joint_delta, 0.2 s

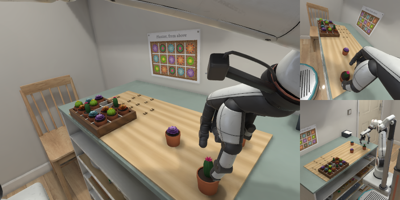R joints 47 21 88 3 107 -128, 476 -257 113, -18 18 -97, 71 71 0, 47, tips 21 19 177, 21 114 178, 9 62 105, -14 57 94, -30 55 84. Torso joints 349. Base. Camera 201 -396 375, 61 70 -39, 72 -68 -10

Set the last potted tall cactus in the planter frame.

R500513525521458497494t500504500i500495500m500500500r500500500l500500499 B500500500
